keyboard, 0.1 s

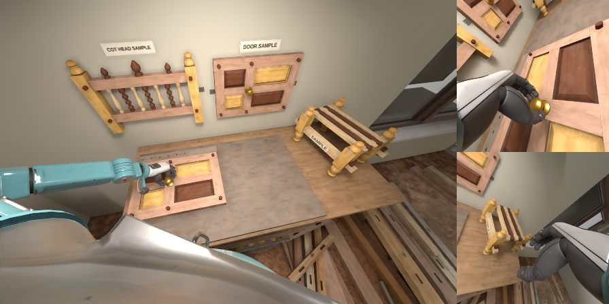R 549 287 209, 9 98 19, 41 -21 89, 58, tips 15 11 125, 21 84 126, 5 84 126. L -283 627 357, 0 100 0, -57 0 -82, 33, tips 15 -23 124, 24 -71 125, 6 -71 125. Base. Head 19 50. Camera 703, 0 77 64, 100 0 0

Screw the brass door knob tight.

L> w1 q2
